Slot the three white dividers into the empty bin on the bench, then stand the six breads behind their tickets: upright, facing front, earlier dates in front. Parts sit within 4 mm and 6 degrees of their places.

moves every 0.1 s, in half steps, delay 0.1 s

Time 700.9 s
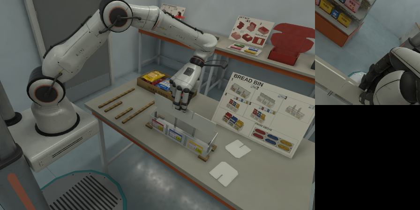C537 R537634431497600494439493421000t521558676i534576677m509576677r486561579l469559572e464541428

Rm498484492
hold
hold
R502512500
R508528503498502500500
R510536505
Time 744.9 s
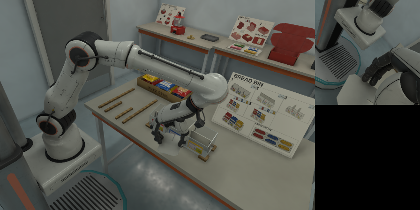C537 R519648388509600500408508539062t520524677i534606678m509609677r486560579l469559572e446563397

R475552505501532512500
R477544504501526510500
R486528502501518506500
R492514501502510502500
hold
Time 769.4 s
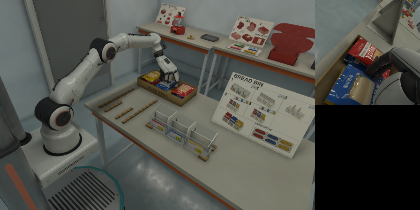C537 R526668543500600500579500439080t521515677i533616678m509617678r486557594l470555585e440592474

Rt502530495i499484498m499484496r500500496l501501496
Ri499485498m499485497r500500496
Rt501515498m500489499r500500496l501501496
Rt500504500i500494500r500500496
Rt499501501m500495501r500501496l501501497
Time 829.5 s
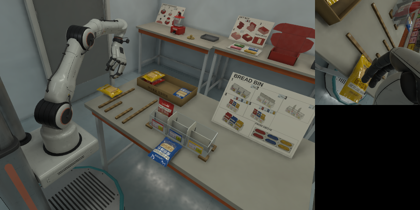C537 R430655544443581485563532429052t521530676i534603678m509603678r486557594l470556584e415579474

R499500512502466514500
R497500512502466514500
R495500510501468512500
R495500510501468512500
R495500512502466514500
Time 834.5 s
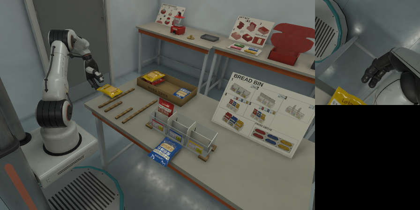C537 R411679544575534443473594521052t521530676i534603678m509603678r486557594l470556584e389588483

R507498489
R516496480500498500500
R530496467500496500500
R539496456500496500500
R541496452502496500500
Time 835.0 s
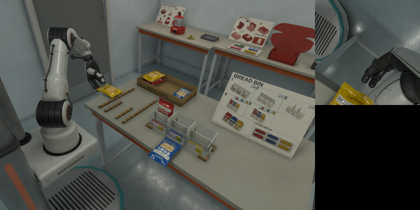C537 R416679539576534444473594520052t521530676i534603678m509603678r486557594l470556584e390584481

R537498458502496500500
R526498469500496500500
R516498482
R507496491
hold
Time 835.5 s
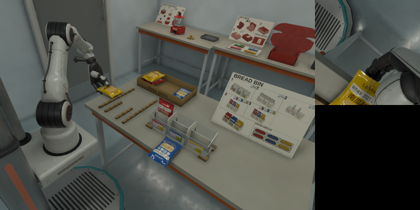C537 R424679532577534447472594520052t521530676i534603678m509603678r486557594l470556584e393576474

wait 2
Rt500505500i500494500m500495500
Rt500511500i500488500m500489500
Rt500511500i500487500m500488500
Rt500510500i500487500m500488500
Rt500510500i500494500m500490500
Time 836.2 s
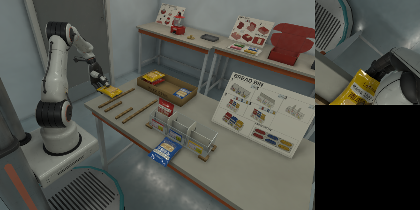C537 R424679531577534446472594520033t521539676i534592678m509593678r486557594l470556584e393576474

Rt500510500i500494499m500495500
Rt500501499m500495499
Rt501514496i499490498m499492497r500500498l501500499
Rt503527491i497484496m499485494r500500496l501500496
Rt504537486i496481493m499482492r500500496
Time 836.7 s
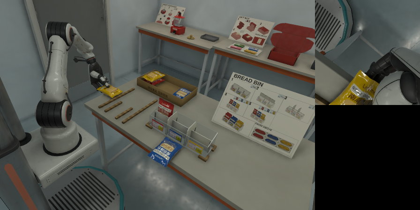C537 R424679531577534446472594520020t521543677i534584678m509585678r486557593l470556584e393576474

Rt504532488m499485493r500500496l501501496
Rt503524491i498488495m499489495r500500496l501501496
Rt503520493i499491497m500491496r500500496
Rt503518494i499492498m500492497r499501496l500501497
Rt502514496i499494499m500494498r499501496l500501497
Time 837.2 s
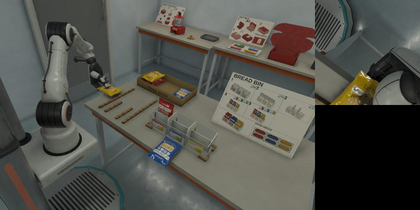C537 R424679531577534446472594520005t521552675i533577676m508579676r486557586l470557578e393576474

Rt501510498i499495499m500495499r500501496l500501497
Rt501508498i499496499m500496499r500501496l500501497
Rt501508498
Rt501507498i500496499m500496499r499502498l500501498
Rt501506499i500497499m500497499r499502500l500501500
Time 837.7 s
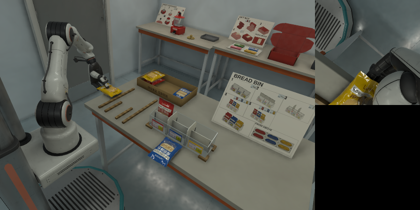C537 R424679531577534446472594520010t521548676i533579678m509581678r486558581l469559573e393576474

Rt500505499r500501502l501499502
Rt500505499i500498499m499498499r500500504l501498504
Rt500505499r500499505l501498504
Rr500499505l501499504
Ri499498500r500499504l501499504
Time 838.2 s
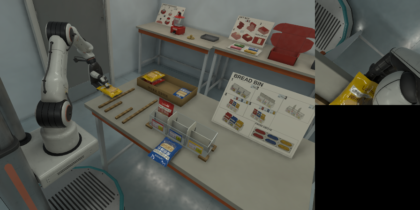C537 R424679531577534446472594520013t521546677i534580678m509581678r486559584l469557576e393576474

Rt501505499r500499503
Rr500499503l500499503
hold
Rt500505499m500498500r500500502
Rl501500501
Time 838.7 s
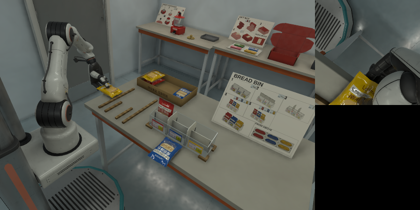C537 R424679531577534446472594520015t521545678i534580679m509581678r486557590l469556582e393576474

Rr500500501
Rr500500501
Rl500500501
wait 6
R502488496505500507500
R502476496510500515500
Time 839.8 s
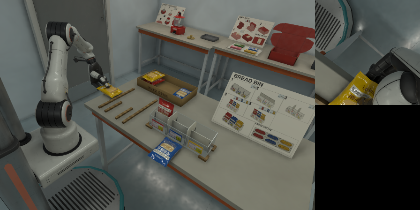C537 R423679531577535447472594520015t521545678i534581679m509582679r486558592l470556583e393576474

R507460495518500524500
R509450493521500528500r500500501
R511442491523500531500
R511440491523500533500
R515434490523502533500
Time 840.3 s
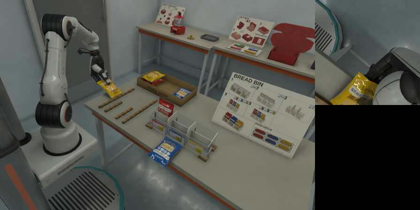C537 R425668531566560455450580534015t521545678i534581679m509582679r486558592l470556583e399565459

R520430486523502531500
R526428481521506528500
R535426474520510522500
R548428461519514514500
R562426450517520508500
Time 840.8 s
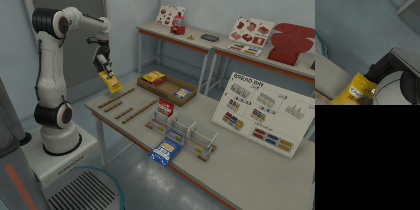C537 R431651526546583468434556551015t521545678i534581679m509581679r486558592l470556583e403556439

R568426445513524505500
R570428443514524503500
R573430441512524501500
R573432439512526499500
R577438440512526499500
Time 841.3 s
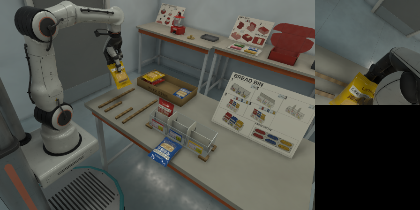C537 R449632512535589473445543571015t521545678i534580679m509582679r486558592l470556583e401552420

R577442438512524499500i500497499
R581448436512524501500
R581454434512524501500
R586460431512524499500
R586464429510524499500
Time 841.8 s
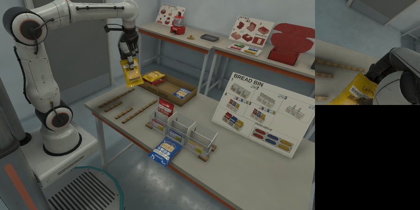C537 R470619495528594479462531587015t521545678i534580679m509582679r486558592l470556583e396552411

R586468429510524499500
R588472429512524501500
R586476429512524501500
R588478427512526499500
R588482427512526499500
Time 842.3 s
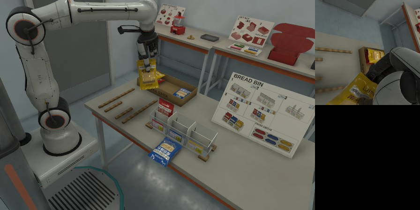C537 R493611477521597486483518597015t521544678i534580679m509582679r486558592l470556583e397552412

R588486427512524499500
R588490427512524499500
R589494425512524499500
R589498425512526501500
R586502427512526501500
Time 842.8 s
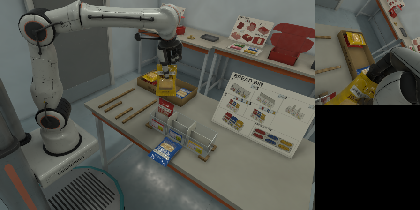C537 R517607458517598495506504600015t521544678i534580679m509582679r486558592l470556583e407552414

R584508429514526500500
R584516429514526500500
R582524430514526500500
R582532432514528500500
R579538434516528500500
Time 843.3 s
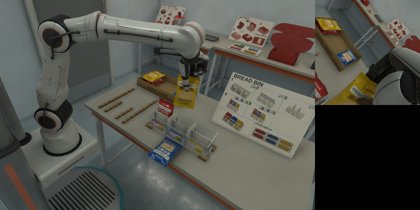C537 R540611439515599506530490595015t521544678i534580679m509582679r486558592l470556583e422555411

R579544434516528500500
R575548436514528500500
R569544441514526500500
R551532457510520497500
R533522473506514497500
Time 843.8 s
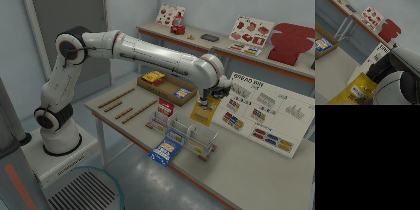C537 R561622423515597517552478582015t521544678i534580679m509582679r486558592l470556583e437562404

R513508491
hold
hold
hold
R498500502500502500500
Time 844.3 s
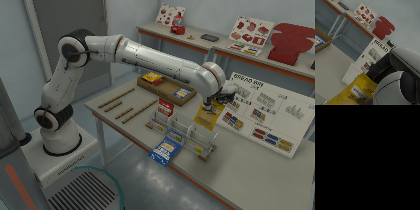C537 R564624421517597518555475579015t521544678i534580679m509582679r486558592l470556583e439563402

hold
hold
hold
hold
hold
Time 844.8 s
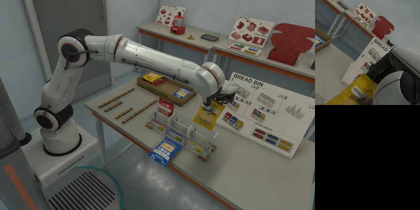C537 R564625421517597518556475579015t521544678i534580679m509582679r486558592l470556583e439563403

hold
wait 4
R496498500500502496500
R494500499501504490500
R490500499502506482500
R488500499502510478500
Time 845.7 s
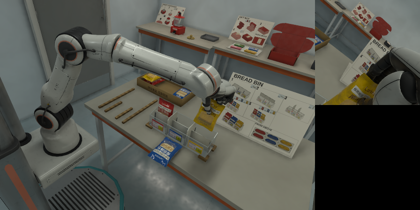C537 R564625421522596518556472578015t521544678i534580679m509582679r486558592l470556583e437562403

R488500497502508482500
R492502499499506488500
hold
R498498502
hold
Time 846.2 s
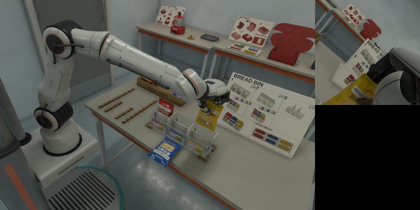C537 R563626420534592518557465574015t521544678i534580679m509582679r486558592l470556583e428558405

hold
hold
hold
R496498502
R496498504
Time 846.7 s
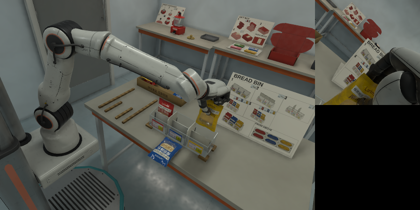C537 R563625420534592518557465574015t521544678i534580679m509582679r486558592l470556583e428558405

R496498504
hold
hold
hold
hold
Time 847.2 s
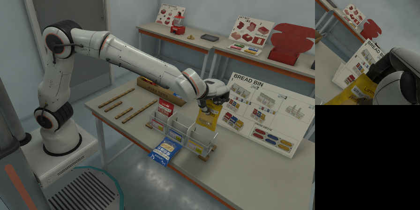C537 R563626421534592518557465574015t521544678i534580679m509582679r486558592l470556583e428558405

hold
hold
hold
hold
hold
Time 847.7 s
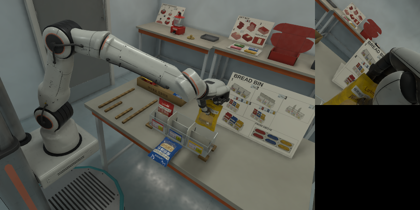C537 R563626421534592518557465574015t521544678i534580679m509582679r486558592l470556583e428558405

hold
hold
R500520500
R500544498
R500562498
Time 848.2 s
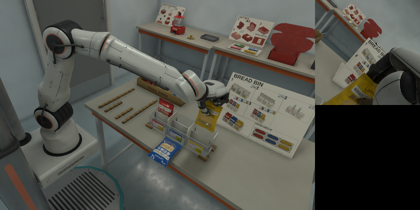C537 R563629421534592518557465574015t521544678i534580679m509582679r486558592l470556583e428558405

R498566500
R498568502
R498566500
R498560500
R498550500
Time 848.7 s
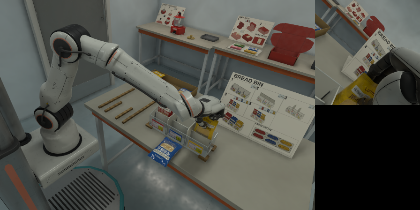C537 R563647420534592518557465574015t521544678i534580679m509582679r486558592l470556583e434560403

R498534502
R496520502
R496508500
R498504500
hold
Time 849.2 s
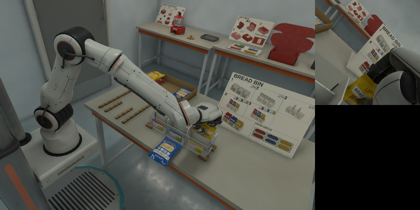C537 R563654420534592518557465574015t521544678i534579678m509582679r486558592l470556583e436561403

hold
hold
Rt501505499i499499500m500499499
Rt501500499i500506500m500505499l500500501
Rt501494499i500512500m500512499r500499501
Rt501493499i501516500m500514499
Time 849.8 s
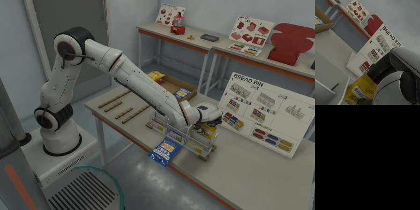C537 R563654420534592518557465575019t521542678i534581678m509585678r486558593l470556584e437562403

Rt500493499i500515500m500511500
Ri500515500m500505500
Rt500499500i500512500m500501500
Ri500505500
Ri500498501
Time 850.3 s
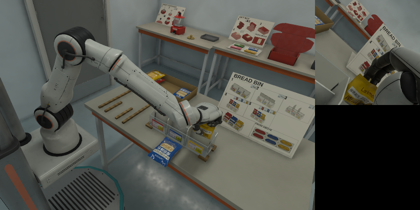C537 R563654420534592518557465575043t521535677i534602677m509598678r486557593l469556584e437562403

Ri500496501
Ri500496500
hold
R498496502
R498492502
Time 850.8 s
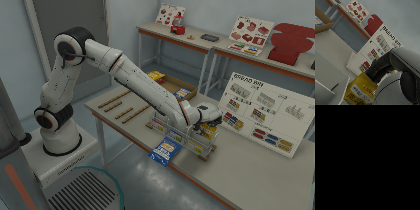C537 R563654420534592518557465574040t521536677i534597678m509598678r486557593l469556584e437562403

R498480500
R498466500
R498450500
R498438502
R498434502
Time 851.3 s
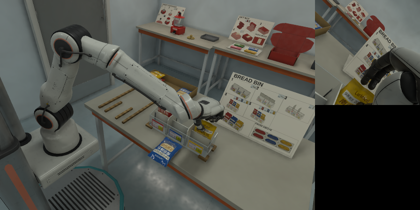C537 R563646420534592518557465574040t521536677i534597678m509598678r486557593l469556584e434560403

R500436502500498500500
R498450500
R498476500
hold
hold
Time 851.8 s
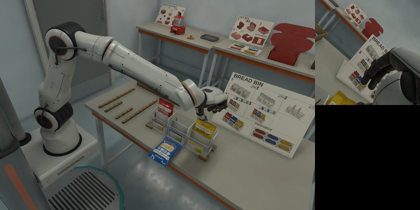C537 R563634420534592518556465575040t521536677i534597678m509598678r486557593l469556584e430559404

hold
R498482516501504506500t500498500i500502500m500502500
R498466536500510514500t500493500i500508500m500507500
R498446560500514522500t500487500i500513500m500513500
R496436576499518528500t500484500i500516500m500516500
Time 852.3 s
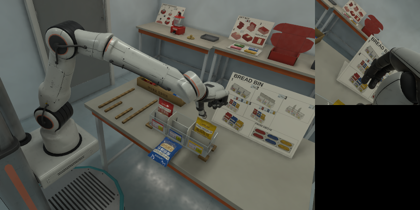C537 R563630425528595517562469572050t521531677i534602678m509602678r486557593l469556584e430558406

R495434582499520528500t500483500i500517500m500517500
R495440586499522528500t500482500i500517500m500517500
R495454586497524526500t500486500i500513500m500513500
R495466588495526524500
R495478588494528521500
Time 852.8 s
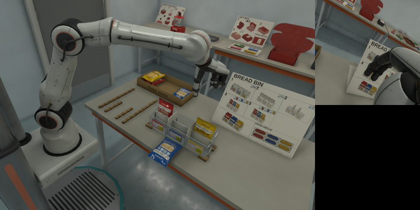C537 R560616447505599511582490557100t521506677i534627678m509627678r486557593l469556584e430558413

R495488588492530519500
R493496588490532517500
R492502590490532515500
R493506586491532511500
R493512586491532509500
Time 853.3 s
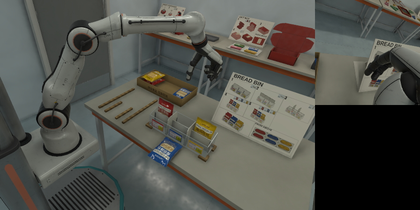C537 R558614471490599504595509530103t521504677i534629678m509629678r486557593l469556584e436561423

R491518584491532507500
R489524581491534505500
R489528579490534503500
R489534579490534501500
R490540575492534499500
